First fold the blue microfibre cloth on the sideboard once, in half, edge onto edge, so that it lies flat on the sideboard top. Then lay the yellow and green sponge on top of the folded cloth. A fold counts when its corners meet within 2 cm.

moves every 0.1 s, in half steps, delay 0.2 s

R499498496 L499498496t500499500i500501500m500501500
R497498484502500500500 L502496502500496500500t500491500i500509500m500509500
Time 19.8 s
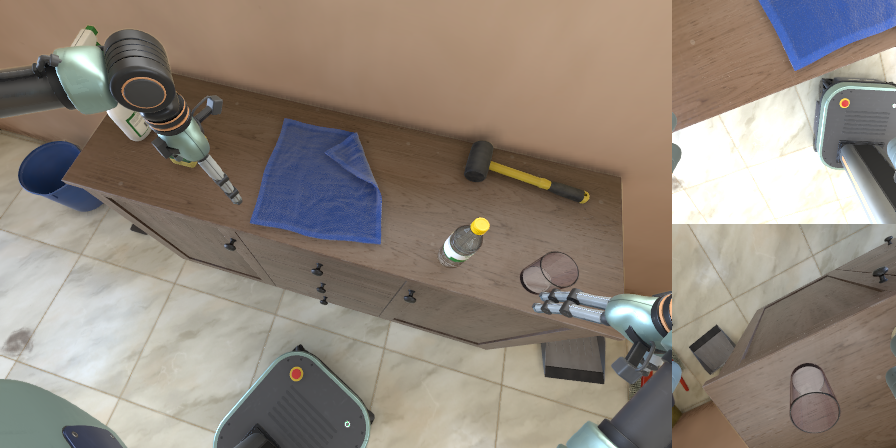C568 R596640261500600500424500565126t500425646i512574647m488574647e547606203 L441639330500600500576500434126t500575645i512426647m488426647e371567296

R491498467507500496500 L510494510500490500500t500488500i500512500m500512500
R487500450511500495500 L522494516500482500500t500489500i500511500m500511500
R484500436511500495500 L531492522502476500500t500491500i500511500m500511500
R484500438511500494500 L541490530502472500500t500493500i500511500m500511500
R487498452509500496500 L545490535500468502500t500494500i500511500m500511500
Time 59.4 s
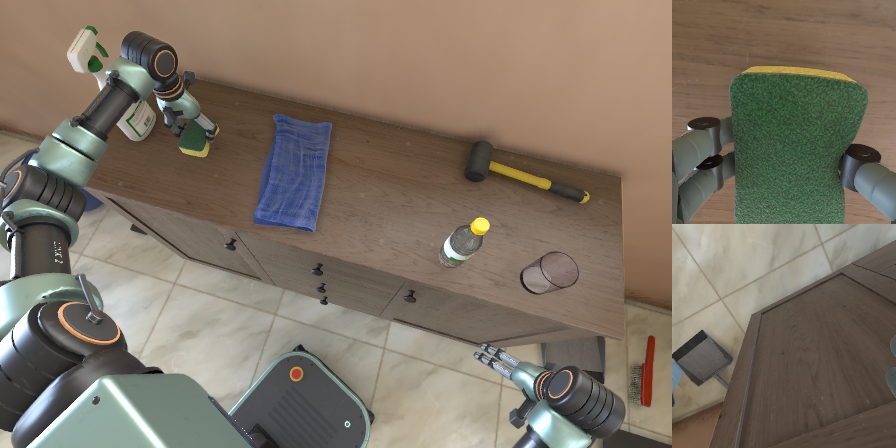C568 R591698245506599511424497565126t500425646i512574647m488574647e543673181 L414677381499600501596501473044t500534645i512473647m488473647e382625308

hold
L517498494i500503499
L535498492502500498500
L558498491
L576496490502500498500t500495499i500504499m500504499
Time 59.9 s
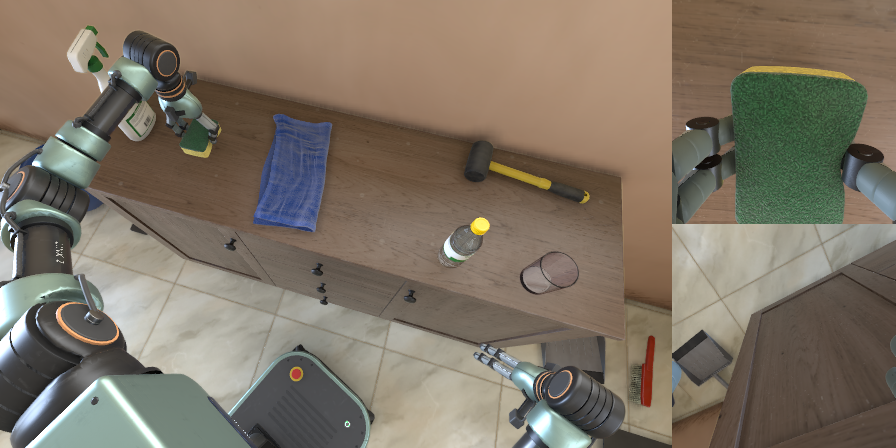C568 R591698244506599511424497565126t500425646i512574647m488574647e543673181 L416677380499600501596501473047t500536646i512471647m488472647e383626308

L591498486503500497500t500494499
L595498485503500495500i500505499
L597496487503500495500
L597496487503500497500m500504499
L594498488503500497500
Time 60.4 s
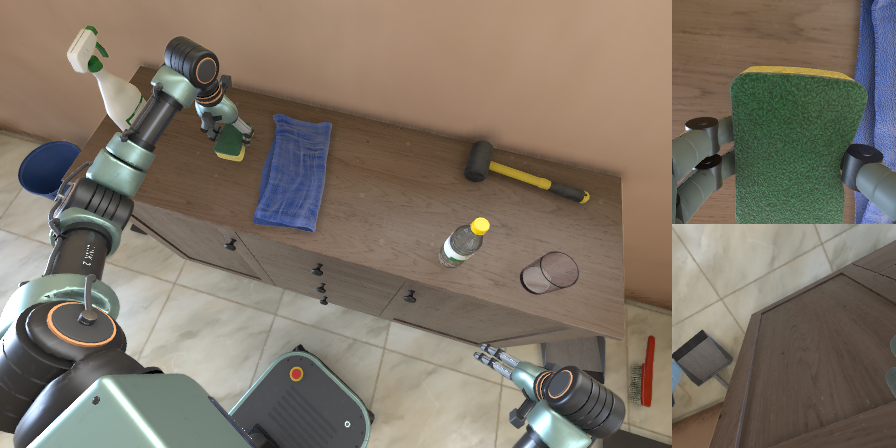C568 R591698245506599511424497565126t500425646i512574647m488574647e543673181 L439677378503600503596498473047t500535646i512471647m488472647e395637309

L592502488
L583510488
L573518488
L556528492497500503500t500495499
L539536493495500507500
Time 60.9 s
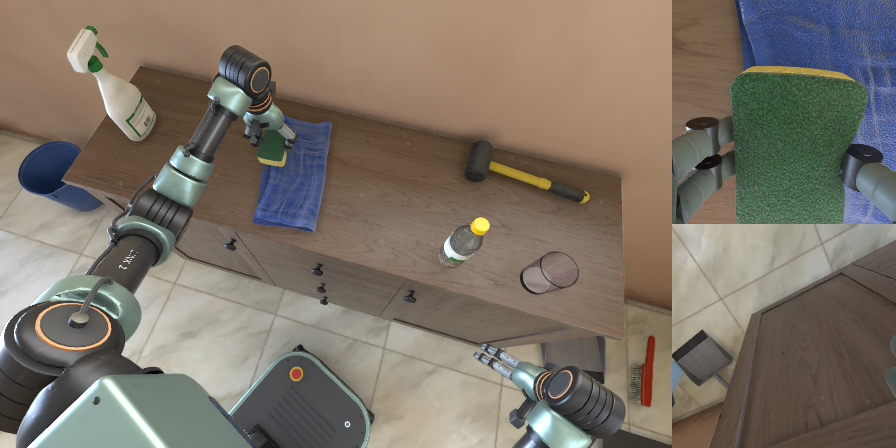C568 R591698244506599511424497565126t500425646i512574647m488574647e542673181 L463679375504600504596497473046t500535646i512472647m488472647e418648310

L526538496495500507500i500504499
L518534496497500505500
L508528498
L502520498
hold
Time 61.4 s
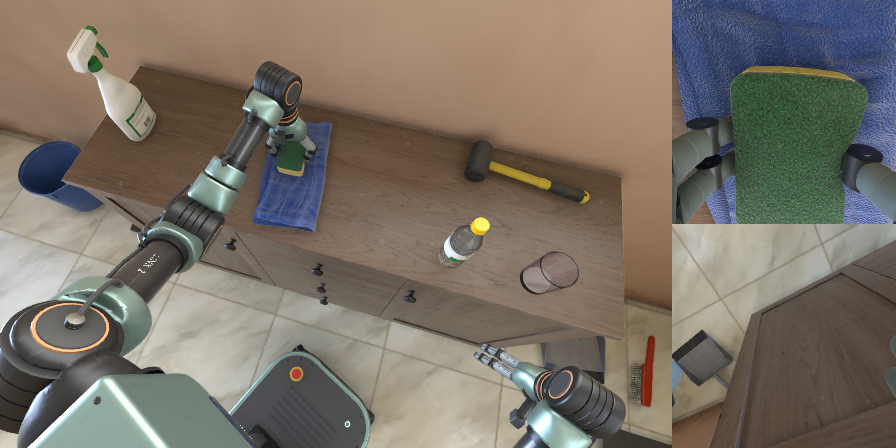C568 R591698244506599511424497565126t500425646i512574647m488574647e542673181 L472688374499600501596501473046t500535646i512472647m488472647e432651308

hold
hold
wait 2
Lt500499500i500498500m500498500
Lt500508500i500488500m500488500
Lt500513500i500481500m500481500
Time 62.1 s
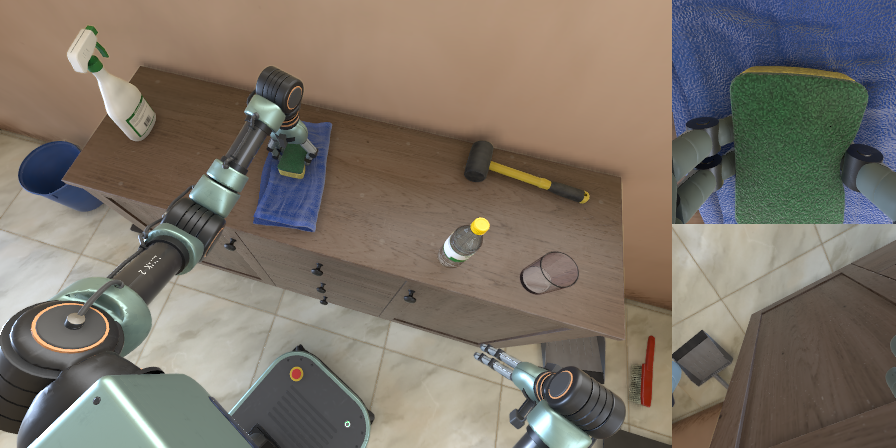C568 R591698244506599511424497565126t500425646i512574647m488574647e542673181 L472690374499600501596501473046t500535646i512472647m488472647e432652307

Lt500513500i500483500m500483499
Li500488499m500488499
Lt500504500i500495500m500495500
Lt500501500i500499500m500499500
L500496498
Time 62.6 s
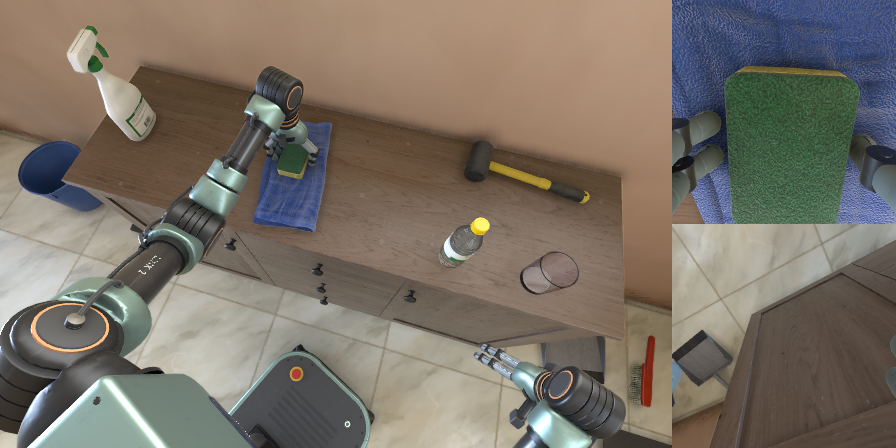C568 R591698244506599511424497565126t500425646i512574647m488574647e542673181 L472690374499600501596501473080t500549646i512452647m488452647e432652307

L500482498502500498500
L499464496505500495500
L496448493506500490500
L495440485506500489500
L488438472506500489500
L484444454506500489500
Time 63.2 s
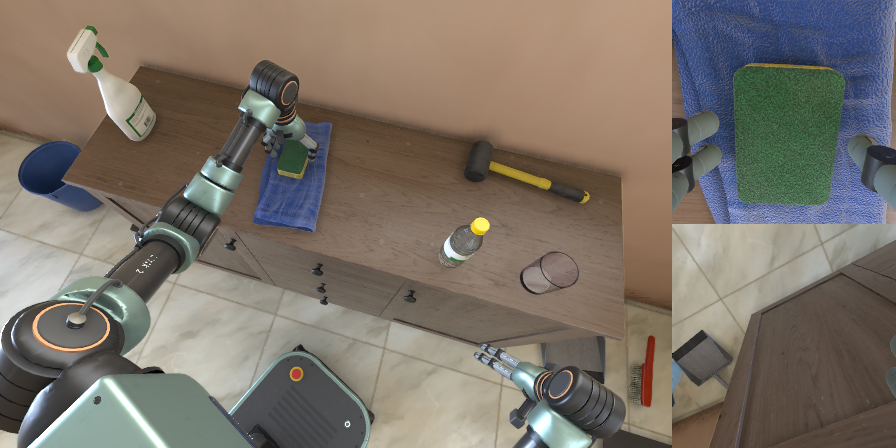C568 R591698244506599511424497565126t500425646i512574647m488574647e542673181 L472684373503600504596498473081t500550646i512452647m488452647e429651308

L479454441502500489500
L478464439500500492500
L483472449501500494500
L490482463499500494500
L496490480
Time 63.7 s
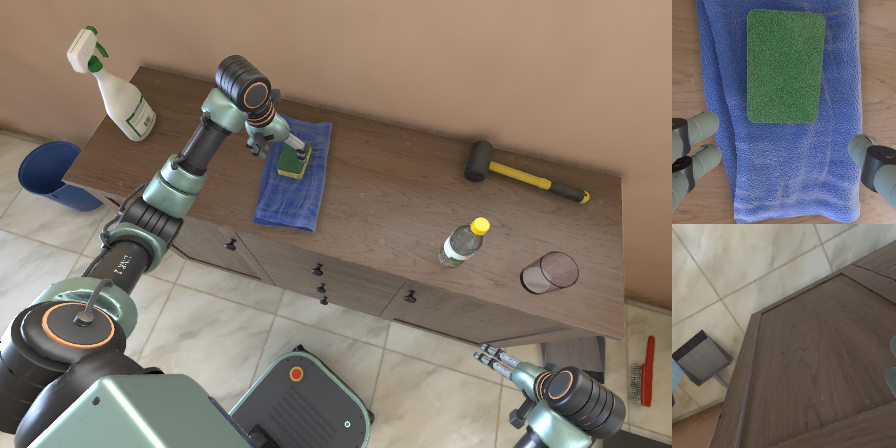C568 R591698244506599511424497565126t500425646i512574647m488574647e543673181 L468670361513599508596490473081t500550646i512452647m488452647e411649306

hold
hold
hold
hold
hold
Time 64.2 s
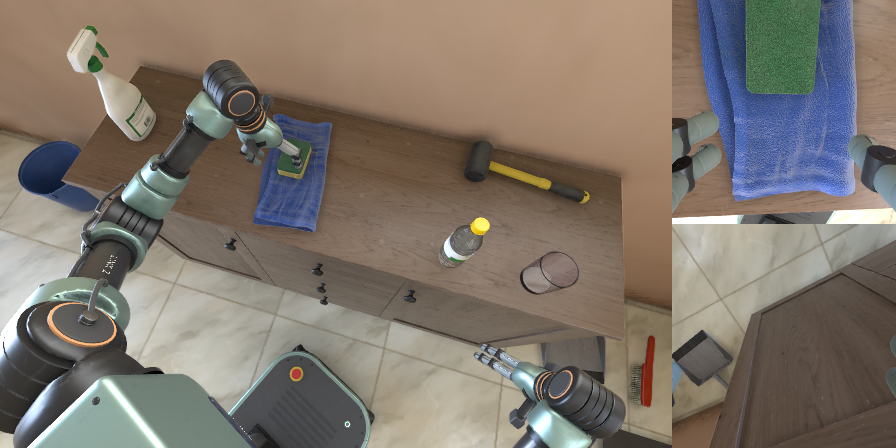C568 R591698244506599511424497565126t500425646i512574647m488574647e543673181 L467668357515599507595487473081t500550646i512452647m488452647e405647306

hold
hold
hold
hold
hold
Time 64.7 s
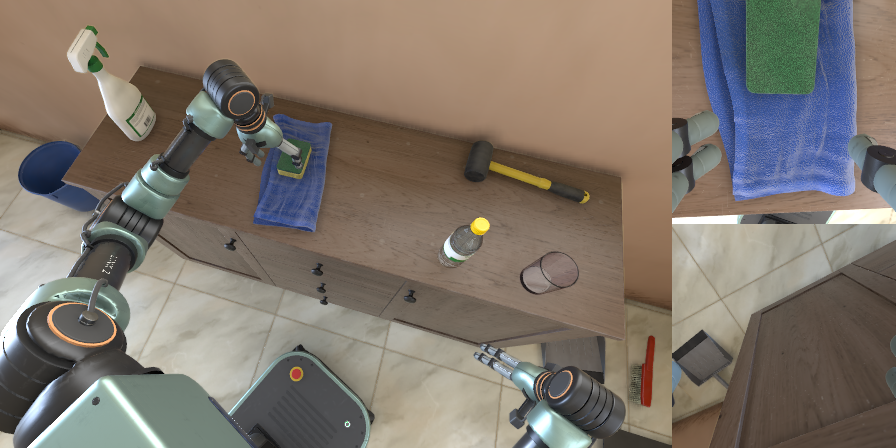C568 R591698244506599511424497565126t500425646i512574647m488574647e542673181 L467668357515599507595487473081t500550646i512452647m488452647e405647306

hold
hold
hold
hold
hold
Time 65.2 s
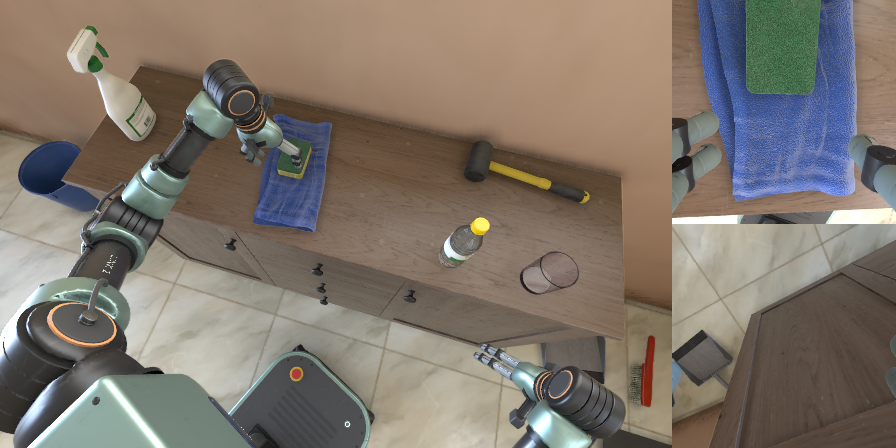C568 R591698244506599511424497565126t500425646i512574647m488574647e542673181 L467668357515599507595487473081t500550646i512452647m488452647e405647306

done
